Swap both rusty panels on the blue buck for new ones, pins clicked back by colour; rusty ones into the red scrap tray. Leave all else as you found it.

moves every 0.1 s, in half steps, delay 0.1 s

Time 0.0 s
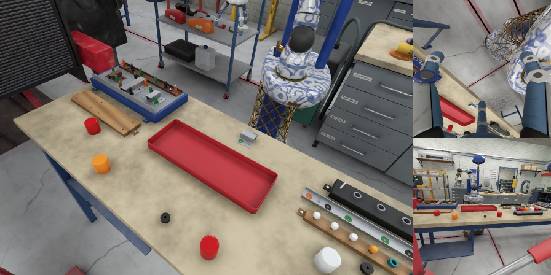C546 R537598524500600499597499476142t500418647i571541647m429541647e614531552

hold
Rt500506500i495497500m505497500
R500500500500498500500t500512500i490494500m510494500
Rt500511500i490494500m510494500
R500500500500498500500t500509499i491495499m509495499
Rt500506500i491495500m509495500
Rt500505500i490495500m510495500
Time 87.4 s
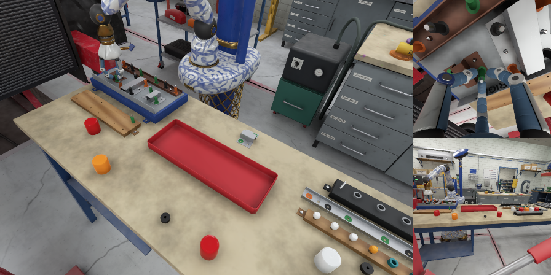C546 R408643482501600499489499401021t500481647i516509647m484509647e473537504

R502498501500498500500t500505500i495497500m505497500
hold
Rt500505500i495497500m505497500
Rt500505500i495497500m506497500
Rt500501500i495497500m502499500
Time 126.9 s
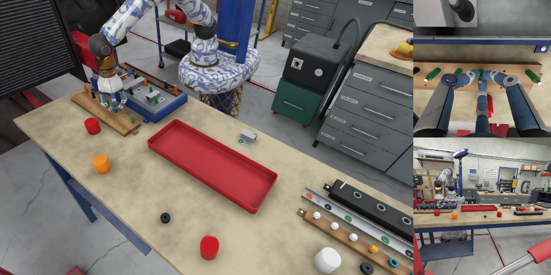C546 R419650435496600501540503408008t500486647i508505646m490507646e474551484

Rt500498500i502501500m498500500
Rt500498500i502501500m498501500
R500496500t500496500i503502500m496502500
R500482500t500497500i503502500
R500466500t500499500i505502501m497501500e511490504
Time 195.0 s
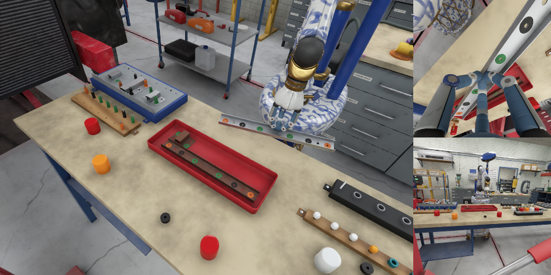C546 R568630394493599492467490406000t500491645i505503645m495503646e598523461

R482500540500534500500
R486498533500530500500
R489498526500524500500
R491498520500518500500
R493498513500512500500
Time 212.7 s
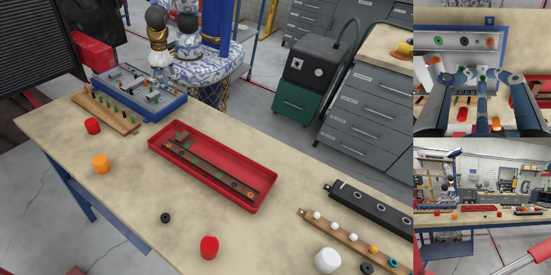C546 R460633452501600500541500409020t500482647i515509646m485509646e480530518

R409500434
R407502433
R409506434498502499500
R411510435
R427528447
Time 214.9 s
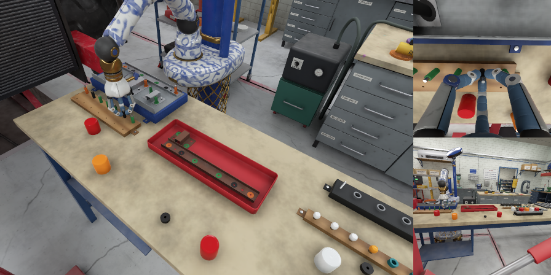C546 R429649428501600499541499409009t500489647i512507647m489507647e464552492

R501484498t500513492i484490489m517490489
R500466500t500515492i482489488m518490488
R499444502t500514493i483490489
R503426503t500513493
R516418520e525462532
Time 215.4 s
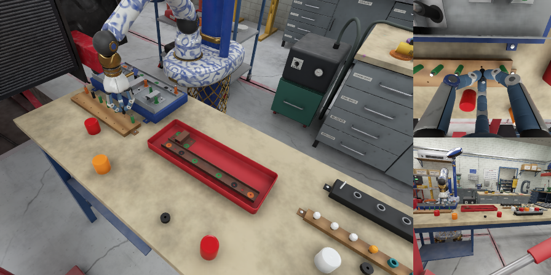C546 R429640428501600499541499409006t500491646i511506646m490506646e465548496

R532422541e536450549
R554448563e539442564
R566478578502502501500
R571494586
R571498588
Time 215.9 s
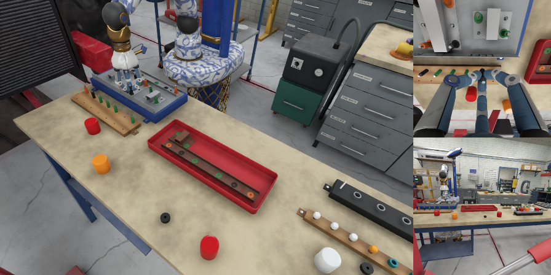C546 R441627443500600499540499409007t500490646i511506646m490506646e475533513

R571500588
R571500586
R570506584
R567514581
R549530560
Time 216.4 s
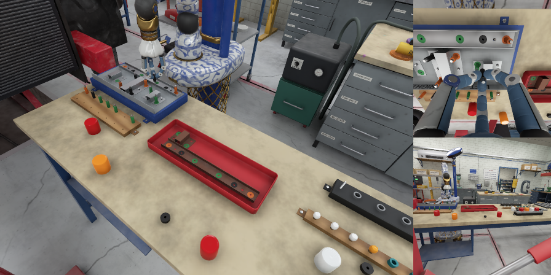C546 R459628466500600499540499408007t500490646i511506646m490506646e481525535

R532544537
R514544515
R504532506
R501518503
hold
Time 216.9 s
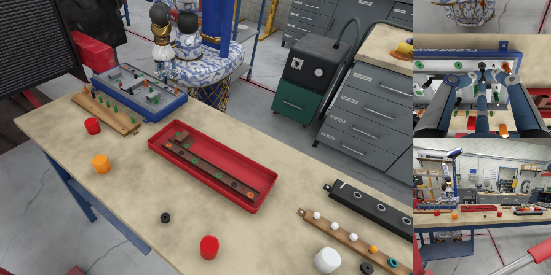C546 R465637473500600500540500408007t500490646i511506646m490506646e481525535

hold
hold
R498500499496502499500t500519488i475486481m525487481
R497502501494502498500t500520487i474485479m527486479
R497502503494500498500
R497502503494500500500
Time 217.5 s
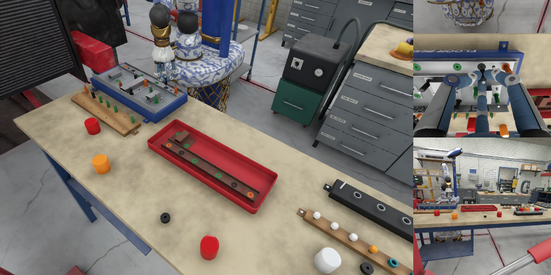C546 R465638473501600497540497408006t500491645i511506645m490506646e481525536

R499502502494500500500
R499504502494500498500
R499510502
R498514499
R500516500
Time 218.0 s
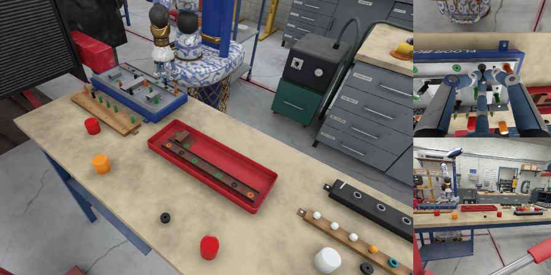C546 R464640473502600493540493408006t500491645i511506645m490506646e481525536

R500518500
R500520500
R500522500
hold
R499516502t500519488i474485481m525485480
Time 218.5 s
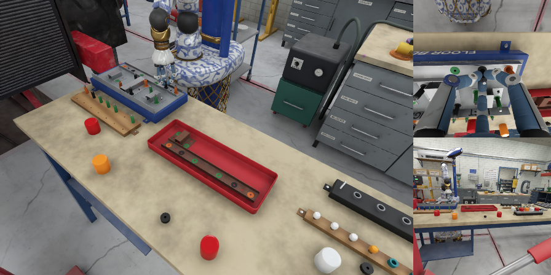C546 R464643473502600493539493408005t500492645i511506645m491506645e481525533

hold
hold
R500500500t500517490i477486484m523487484
R500494500t500512494i483490490m517490490
R500494500t500509496i487493493m513493493
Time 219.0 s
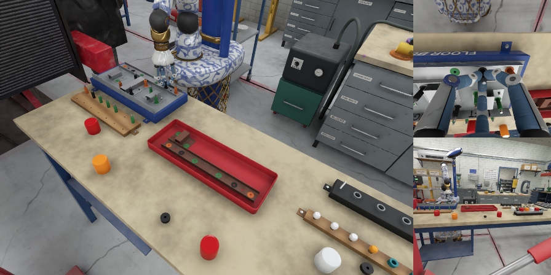C546 R464643473502600493540493408006t500491645i511506645m490506645e481525534

Rt500507497i490494495m510495495
Rt500505497i492496496m508496495
Rt500504498i494497497m506497497
Rt500503499i496498498m504498498
Rt500501499i498499499m502499499
R500496500500498500500t500500499i501500500m500500499
R500482500t500499500i501500500m499500500
R499466497t500499500i501501500m499501500
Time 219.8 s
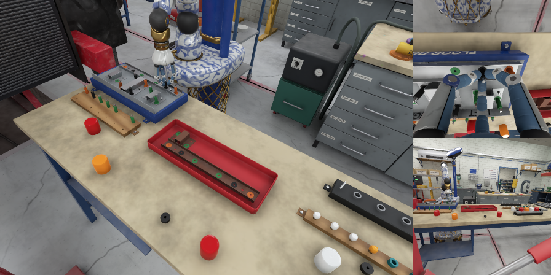C546 R464642473502600494540493409010t500489646i513507646m488506646e481525535

R485458488t500498500i502501500m498501500
R467460474502500501500t500494500i504503500m496502500
R443474452t500494500i502502500m497502500
R423490435504500501500i501501500
R412498429m499501500
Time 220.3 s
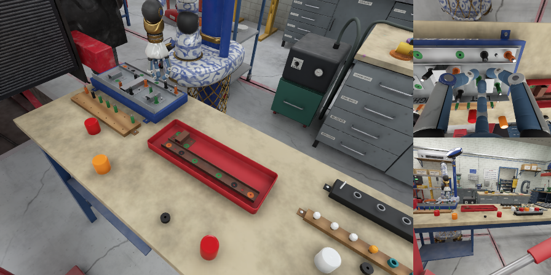C546 R455633466502600494541494409019t500483646i516509646m485508646e478527529

R411500428502500501500
R411502428501500503500e472538416
R411502428503502503500
R413504427
R416512432501500503500
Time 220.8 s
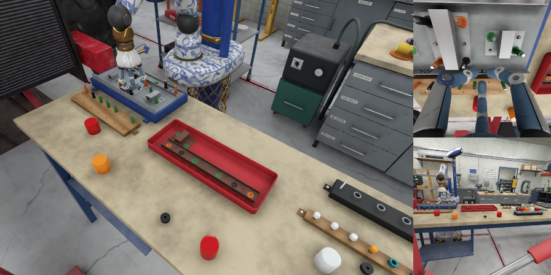C546 R432633447502600498540498408020t500482646i516509646m484509646e469537507

R431530444501500503500
R451550459
R476556479499500502500
R492556493
R501544498
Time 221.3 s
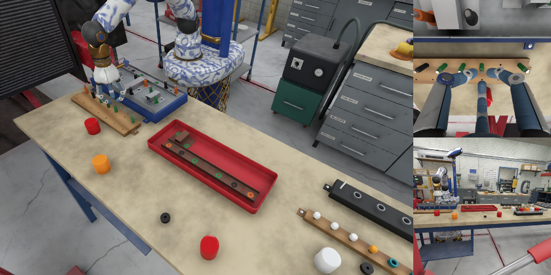C546 R419642436501600500540500408020t500482646i516509646m484509646e462548496

R500532500
R499518502
hold
R502500501
hold
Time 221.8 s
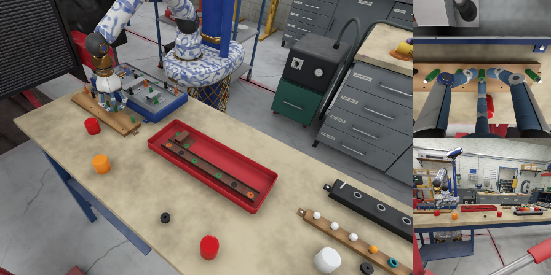C546 R419650436501600500540499408020t500482646i516509646m484509646e461551494

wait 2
R500498500t500504500i496498500m504498500
R501496498
Rt500504500i496498500m504498500
Rt500504500i496498500m504498500
Rt500504500i496498500m504497500
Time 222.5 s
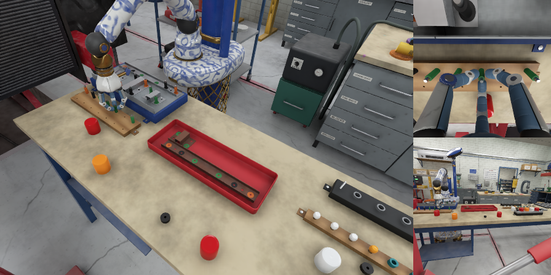C546 R419649435501600500540499408012t500486646i512507647m488507647e461550494

Rt500499500i496497500m500499500
Rt500503499i497498498m504497498
R500498500t500509495i490494493m511493493
R500484500t500512494i488493492m515492491
R500466500
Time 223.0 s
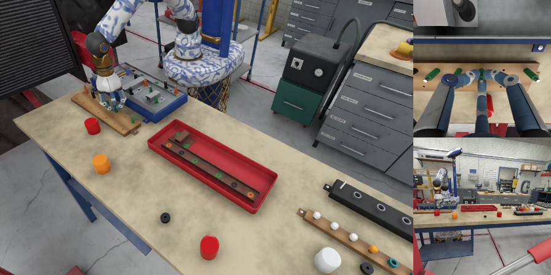C546 R419649435501600500540499408008t500488646i509505646m490506646e461550495

R500444500m513492492
R502428505
R515420522i488494493
R532422543
R549448566t500512494i486493492m514490491
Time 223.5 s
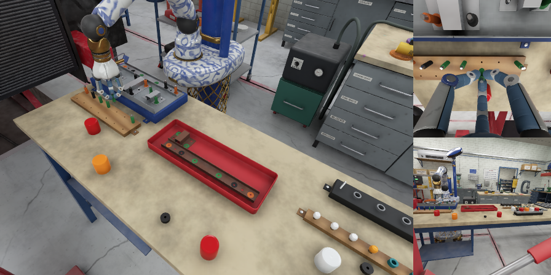C546 R421632438500600499540499408007t500488646i509505646m490506646e465541504

R560478582t500513493i485492490m516489489
R566494589t500515492i483491489m518488488
R568498591
R568500591
R568502590m517488488
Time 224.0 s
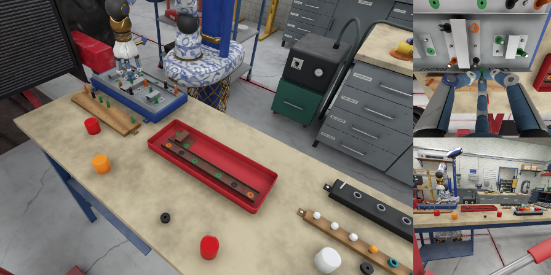C546 R435627458500600499540499408007t500488646i509505646m490506646e474530521

R565508586
R563516581
R546532563
R529544540
R513544517t500512494i486493492m515490491
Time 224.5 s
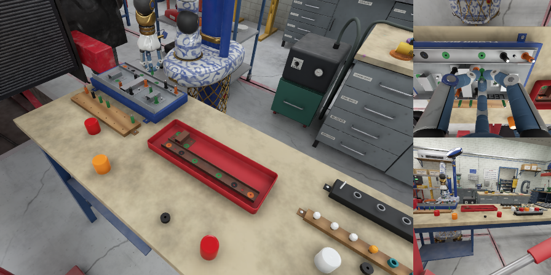C546 R451631480500600499540499408007t500488646i509505646m490506646e479524541

R504534506t500510495i489494494m512491493
R499518502
Rm512491492
hold
hold
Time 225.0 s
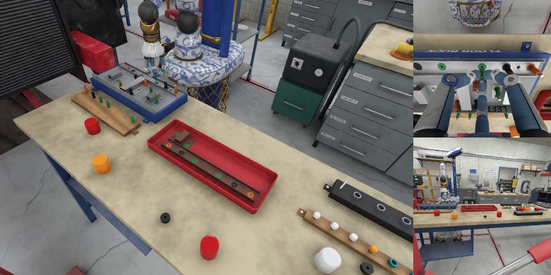C546 R452638482500600500540500408007t500488646i509505646m490506646e479524539

R501502498t500515492i483491489m517488488
R501506496i482490488m519487487
R501512498t500516491m519487486
R500516500i482490488
R500518500
R500518500
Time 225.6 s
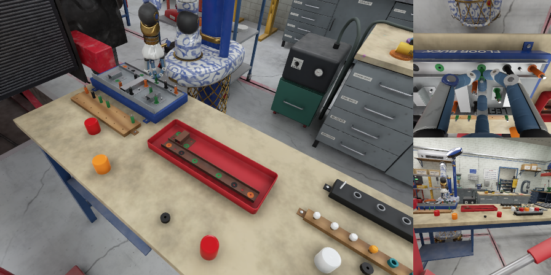C546 R453640481500600500540500408006t500488646i509505646m491506646e479525537

R500522500t500518490i479489486m521485485
R499522502t500520488i477487483m523484482
R501520503t500521487i474485480m527484479
hold
R500512500500500500500
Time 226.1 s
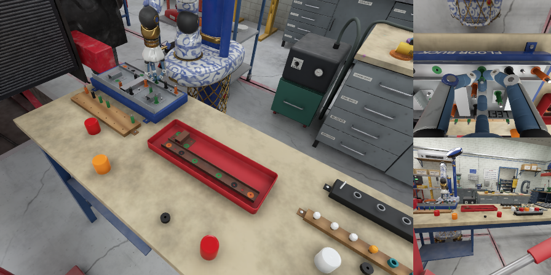C546 R452643481500600500540500408005t500489645i509505645m491506646e478525535

hold
R500510500t500519489i477487483m524485482
R500502500t500514493i483490489m517489488
R500494500t500510495i487493492m513491492
R500494500t500508496i490495494m510493494
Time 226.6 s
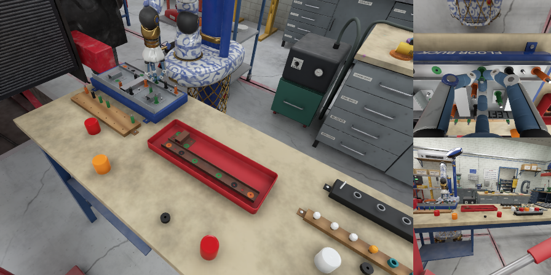C546 R452643481500600499540500408006t500488646i509505645m491506646e478525535

Rt500505498i493497497m507495497
Ri494497497m506496497
R500496500t500505498i495497497
Rt500503498i496498498m504497497
Rt500501499i498499499m501499499
R500496500500498500500t500499500i500501500m499500500
R500482500t500499500i501501500m499501500
R499468497t500499500i502501500m499501500
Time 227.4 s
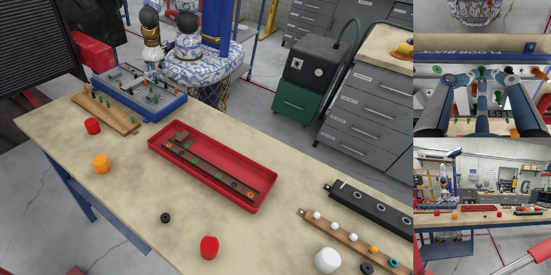C546 R452641481500600500541500409011t500486647i511506647m489507647e479525536

R485458488t500498500i502501500m498501500
R468460472t500496500i504502500m495502500
R443476452i504502500m496502500
R425490436i503502500e481520426
R415498428e475528413
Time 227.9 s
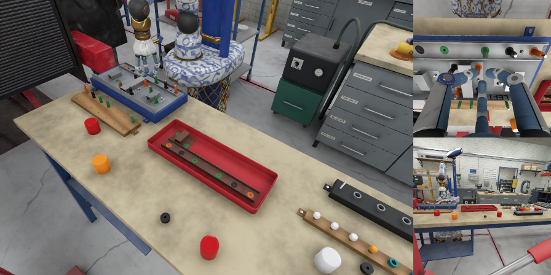C546 R441633472501600500541500409020t500482647i515508646m484509647e476526530

R416500426e470534415
R413502427
R413502427
R415506428
R418512431499502502500
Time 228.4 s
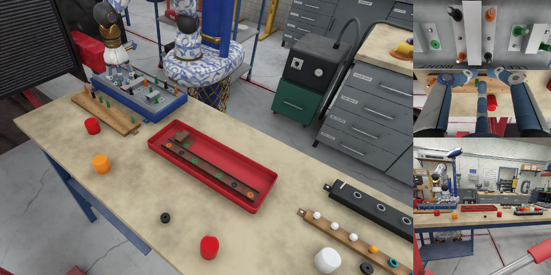C546 R419633452501600500541500409021t500482647i516509647m484509647e466538509

R434532445
R453550460
R478556479
R492554493
R500544500
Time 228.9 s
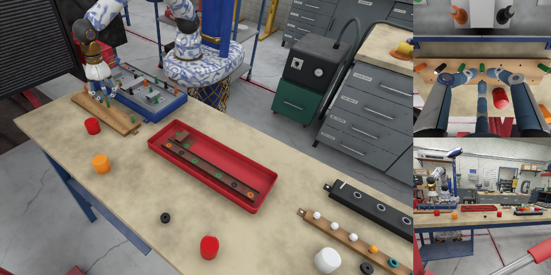C546 R409645443501600500540500408021t500482647i516509647m484509647e457549498

R501534503
R500518500
R500504500
hold
hold
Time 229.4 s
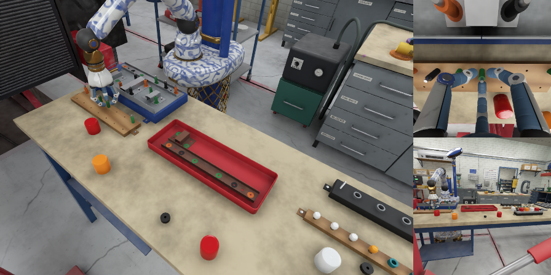C546 R409649443500600500540500408021t500482647i516509647m484509647e457550497

R500500500500498500500t500503500i498499500m503498500
Rt500505500i496498500m505497500
Rt500505500i496498500
Rt500505500i496498500m505497500
Rt500505500i496497500m505497500
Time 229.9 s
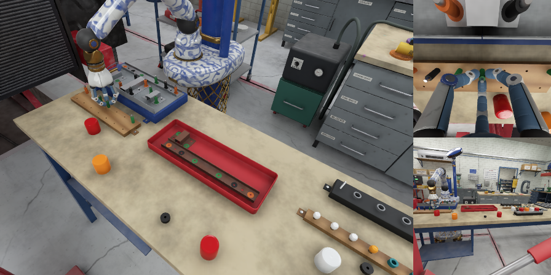C546 R409649443500600500541500409011t500487647i512507647m488507647e457550497

Rt500501500i496497500m501499499
R502500501t500504498i495497498m506497497
R502498501t500510495i489494493m513492492
R500482500t500512494i487493491m515491491
R500464500
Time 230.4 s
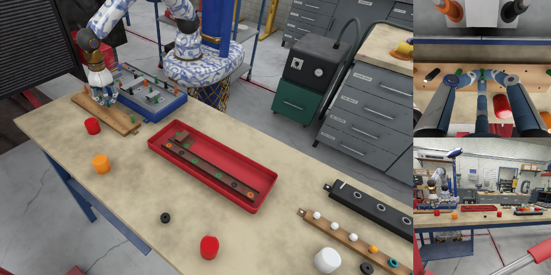C546 R409648443500600500541500409007t500489647i510506646m490506647e457549497

R500442500
R502428505
R510418525e524462534
R523422550e533450550
R536448578t500512494i487491492m517491490e538442566
